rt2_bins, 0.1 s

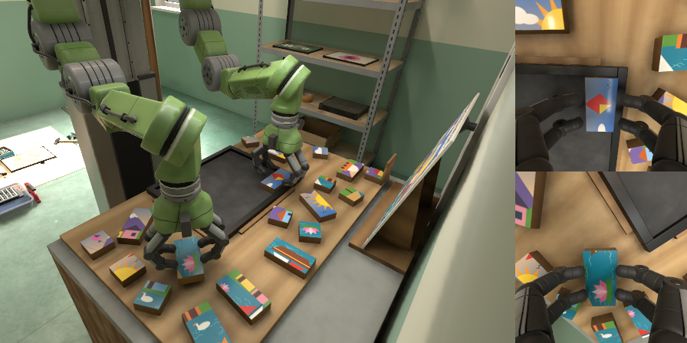R 574 -280 886, 0 0 -100, 58 81 0, 38, tips 18 -27 131, 18 26 131, -18 26 131, -18 -27 131. L 551 37 887, 0 0 -100, 100 0 0, 48, tips 18 32 130, 18 -32 130, -18 -32 130, -18 32 130. Base. Camera 883 -511 1323, -49 68 -55, 79 61 5

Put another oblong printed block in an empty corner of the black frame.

0 124 135 133 128 128 140 209 128 128 128 128 128 128 128 128 128 128 128 128 125 132 130 128 128 135 158 128 128 128 128 128 128 128 128 128 128 128 128 128 128 128
